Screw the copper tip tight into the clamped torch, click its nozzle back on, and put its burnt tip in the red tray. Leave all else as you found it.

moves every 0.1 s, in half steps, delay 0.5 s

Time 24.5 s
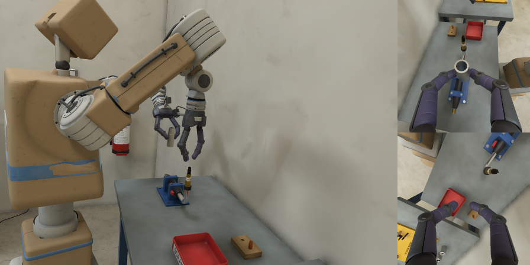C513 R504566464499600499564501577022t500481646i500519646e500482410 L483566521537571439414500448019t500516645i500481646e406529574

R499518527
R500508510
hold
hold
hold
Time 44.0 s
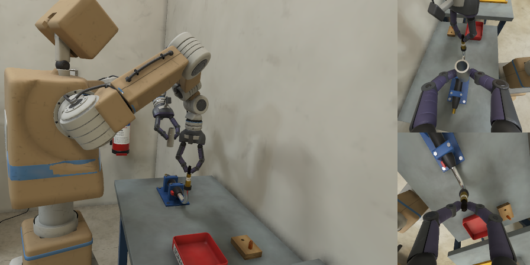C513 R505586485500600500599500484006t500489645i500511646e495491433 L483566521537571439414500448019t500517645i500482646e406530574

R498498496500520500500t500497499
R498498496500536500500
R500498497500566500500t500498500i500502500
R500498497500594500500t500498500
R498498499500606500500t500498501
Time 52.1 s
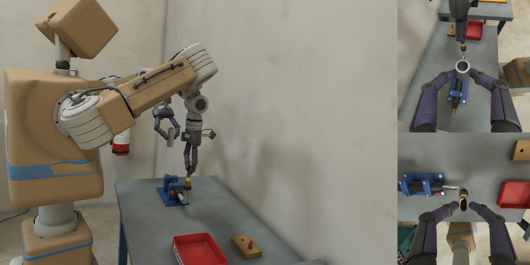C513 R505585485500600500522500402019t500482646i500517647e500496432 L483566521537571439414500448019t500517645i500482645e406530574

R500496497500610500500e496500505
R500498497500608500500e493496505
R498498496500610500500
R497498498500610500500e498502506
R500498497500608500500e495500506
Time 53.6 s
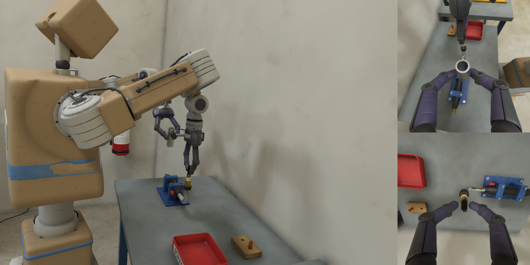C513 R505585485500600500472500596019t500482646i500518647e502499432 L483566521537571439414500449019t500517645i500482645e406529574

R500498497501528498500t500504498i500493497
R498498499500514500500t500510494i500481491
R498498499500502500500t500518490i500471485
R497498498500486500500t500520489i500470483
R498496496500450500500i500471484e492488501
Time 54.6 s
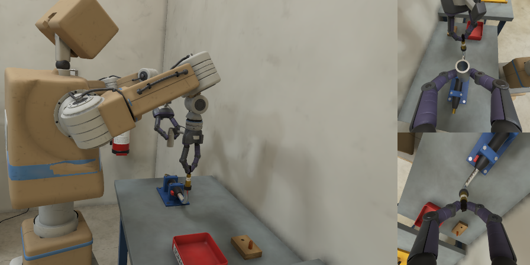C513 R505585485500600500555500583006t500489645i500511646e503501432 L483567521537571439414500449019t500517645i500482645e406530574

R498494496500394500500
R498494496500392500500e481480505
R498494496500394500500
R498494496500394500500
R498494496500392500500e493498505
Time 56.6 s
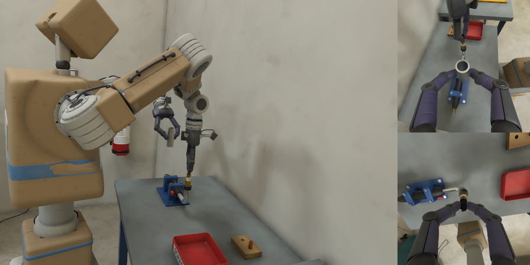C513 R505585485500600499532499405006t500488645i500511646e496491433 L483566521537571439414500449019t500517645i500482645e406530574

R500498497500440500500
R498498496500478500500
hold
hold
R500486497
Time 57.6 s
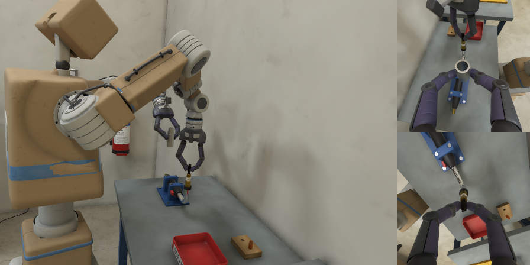C513 R505584485500600500599500484006t500488645i500511646e494489432 L483567521537571439414500448019t500517645i500482645e406530574

R516538408517518491500e565532401
R518542410519518489500e559542399
R514542414517518491500e547548405
R513544416517518491500e544562400
R513548416520518491500e539582393
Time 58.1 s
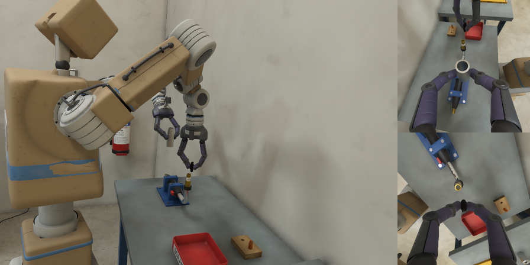C513 R507580475505600507597497476006t500488645i500511646e497485422 L483566521537571439414500449019t500517645i500482645e406530574

R515550417520518491500e525588387
R515552417522518492500e506598380
R514552422522518492500e486602369
R512548430521518493500e462602371
R510546436519516495500
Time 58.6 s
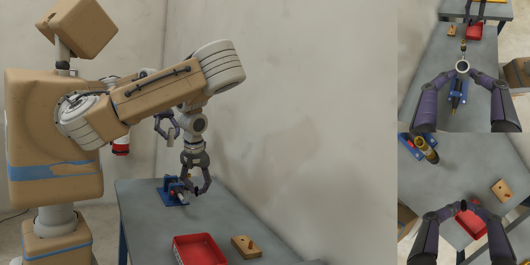C513 R512592452516596523591494460006t500488645i500511646e512497393 L483566521537571439414500448019t500517645i500482645e406530574

R509532453514512496500
R504516472508508496500
R500506490
hold
hold
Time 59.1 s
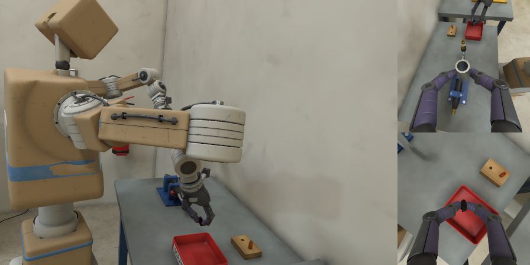C513 R516607432527589538583499444006t500488645i500511646e511523359 L483566521537571440414500448019t500517645i500482645e406530574

hold
hold
hold
hold
R498496503
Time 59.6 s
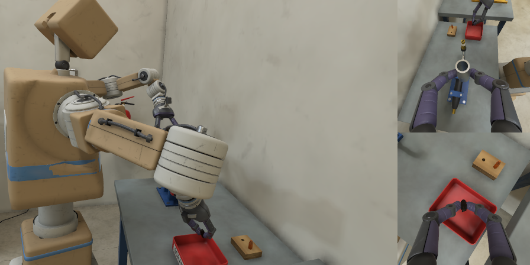C513 R518611427531586541580500440006t500488645i500511646e502531346 L483567521536571439414500448019t500517645i500482645e406530574

Rt500520489i500472485
R496496502
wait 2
R497508500
R499520502
R497538500
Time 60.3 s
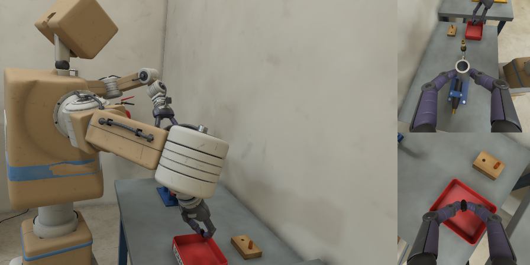C513 R518611427531586541580500440006t500489645i500511646e502531346 L483566521537571440414500448019t500517645i500482645e406530574

R498550499501500498500
R497550498
R497536498e500522503
R497524500e502518504
R497516500t500515493i500478489e502512504
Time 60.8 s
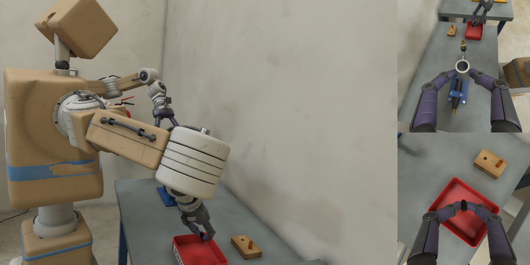C513 R518614427531586541580500440006t500489645i500511646e503532347 L483566521537571440414500448019t500517645i500482645e406530574

R497506500t500505498i500492497
Rt500499500i500501500
Rt500497500i500503500
Rt500496500i500505500
Rt500493500i500507500
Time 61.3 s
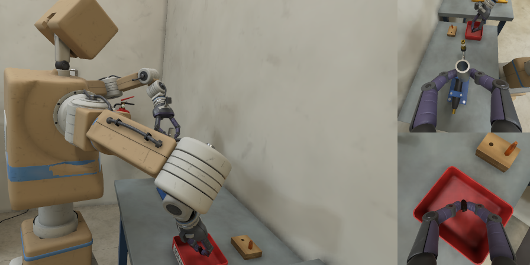C513 R518625427531586541580500440006t500489645i500511646e503537348 L483566521537571440414500448019t500517645i500482645e406530574

hold
hold
hold
hold
hold
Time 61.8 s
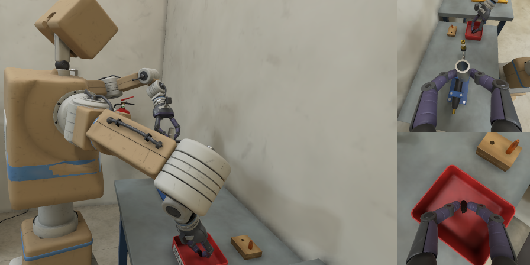C513 R518626427531586541580500440017t500483645i500516646e503538348 L483566521537571440414500448019t500517645i500482645e406530574

R497484500499500502500
R497466500498502503500
R498442503498504506500
R503422505497508508500
R525426507492514514500
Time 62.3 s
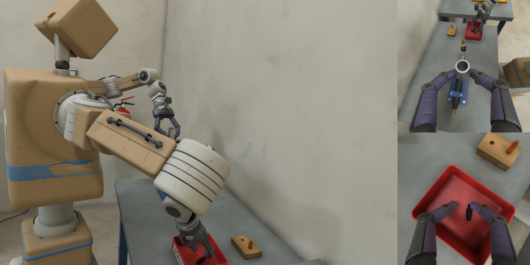C513 R518626427531586541580500440024t500480646i500520647e503538348 L483566521537571440414500448019t500517645i500482645e406530574

R547444514487520520500
R564470520483526525500
R568492523483526525500
R568502523484526520500e540472585
R568504523482526519500e536478593
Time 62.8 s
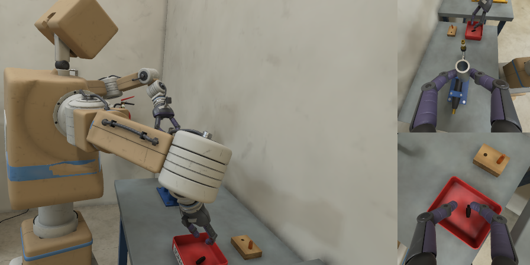C513 R519613428528588539578503437024t500480646i500520647e504534348 L483566521537571440414500448019t500517645i500482645e406530574

R573504524481526518500e533488600
R571506523481526518500e527494608
R565508521482526516500
R559506519483524512500
R544502515487518507500
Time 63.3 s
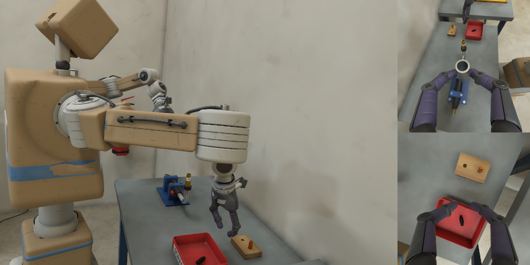C513 R536609432515597520560508420024t500479646i500520647e514525366 L484567521537571440414500448019t500517645i500482645e406530574

R527498508493510502500
R510498500497504500500
hold
hold
hold
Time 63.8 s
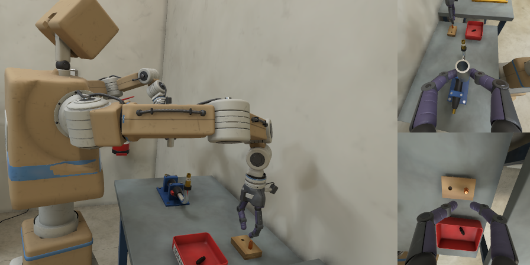C513 R554612438501600502539502408024t500479646i500520647e520524395 L483567521537571440414500448019t500517645i500482645e406530574

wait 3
R497496498
hold
R497498498
hold
hold
R497504498t500499500
R497516498t500505499i500492498
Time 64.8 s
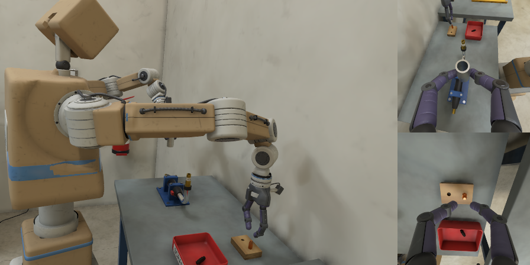C513 R557612439500600500536500407024t500479646i500520647e520524402 L483566521537571440414500448019t500517645i500482645e406530574

R497528498t500502500i500498500
R497534498t500507498i500489496
R498534499t500499501i500502501
R498530499t500502501i500498501
R496520499t500502501i500500502
R496512499i500497501
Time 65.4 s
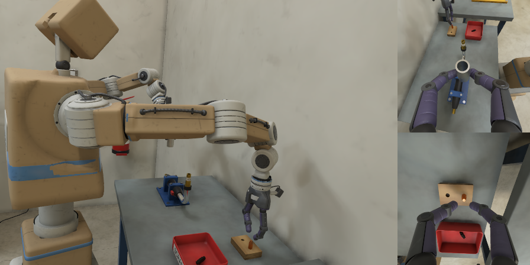C513 R557615438500600500536500407019t500481645i500517646e520526403 L483566521537571440414500448019t500517645i500482645e406530574

R496504499t500504500i500496500
Rt500504500i500495500
Rt500499500i500498499
Rt500507496i500487494
R496496499t500515492i500476487
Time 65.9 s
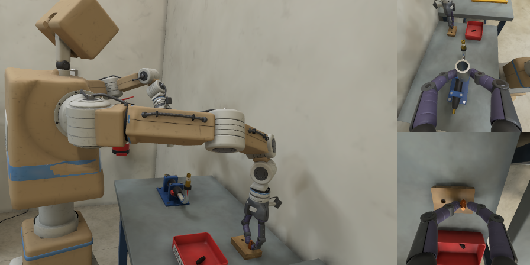C513 R557623438500600500536500407012t500485646i500514646e520531404 L483566521537571440414500448019t500517645i500482645e406530574

R497486500t500521489i500471483
R497470500500496500500t500519490i500472484
R492448504500490500500t500519491
R483430509500484500500
R470430522500476500500
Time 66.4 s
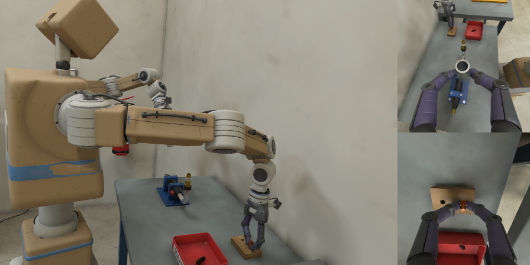C513 R557624438500600500536500407007t500487645i500511646e520532404 L483566521537571440414500448019t500517645i500482645e406530574

R455438534498470499500e492450514
R449448539498468499500
R449450541499466502500
R448452543500464503500e486460530
R448454543502466501500e484456530
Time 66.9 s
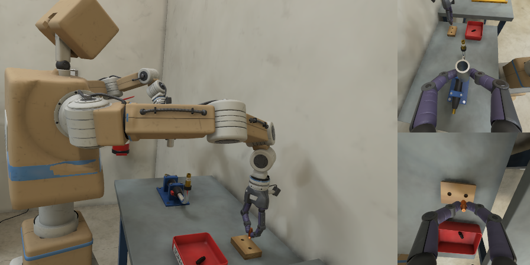C513 R555612440500600501545501411006t500488645i500511646e520525402 L483566521537571439414500449019t500517645i500482645e406530574

R448452543500466500500
R449452541500466500500
R449452541499464502500e476458537
R449452541499464502500
R449452541500466500500
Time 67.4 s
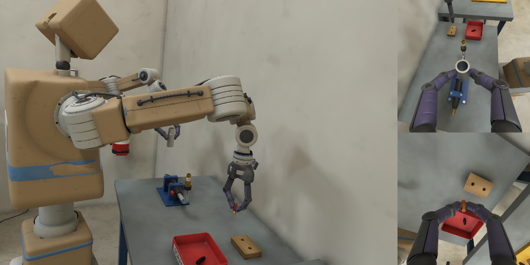C513 R542599452500600500571500430006t500488645i500510646e518513405 L483566521536571439414500449019t500517645i500482645e406530574

R449454541502466501500
R448456543502466501500
R447462545500466500500e465470541
R444472545500466500500e461472546
R443482547499466502500e464482545
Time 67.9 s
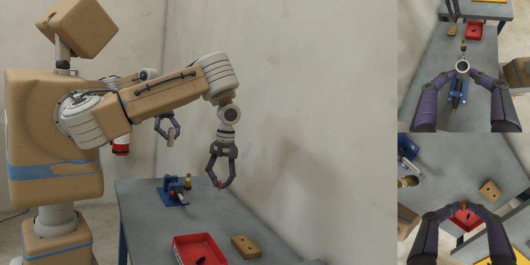C513 R529586463501600500590499456006t500488645i500511646e512501413 L483566521537571439414500449019t500517645i500482645e406529574

R446492546500470503500
R449500541502472501500
R462504529502480501500
R476502517500488500500
R488500506
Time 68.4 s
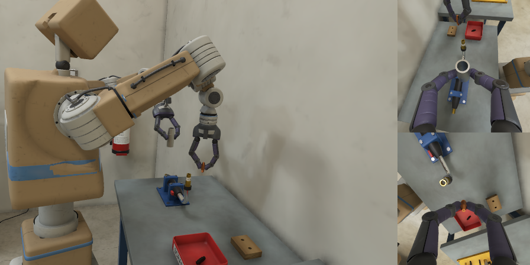C513 R515577476501600500599499488006t500488645i500510646e503493422 L483567521537571439414500449019t500517645i500482645e406530574

hold
hold
R500498497
hold
hold
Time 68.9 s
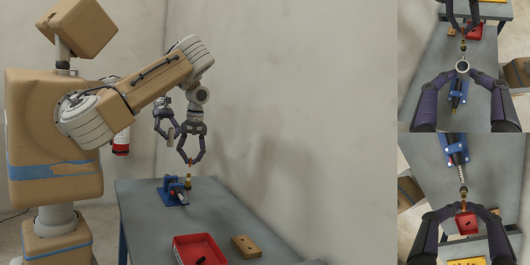C513 R505578485500600499600500507006t500488645i500510646e497492431 L483566521537571439414500448019t500517645i500482645e406530574

hold
hold
R501498496
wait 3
R500508497
R500518497
